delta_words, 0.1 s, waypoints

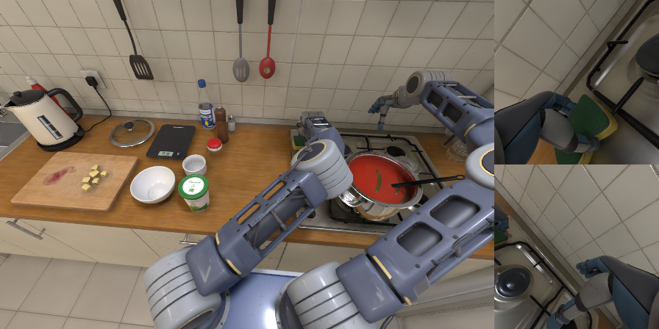R 473 464 622, 0 100 0, 9 0 100, 81, tips 12 -11 103, 18 89 104, 3 90 106, -11 90 102. L 257 627 676, 4 100 0, -15 0 -99, 41, tips 14 -7 105, 18 -62 106, 3 -59 105, -11 -57 103. Camera 644, 0 76 65, 100 0 0

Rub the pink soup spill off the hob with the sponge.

R right 1 tipaway 0t500500500i500499500r500500500 L right 2 down 2 away 24 tipaway 0 close 16t499491500i500503500m500502500r500502499
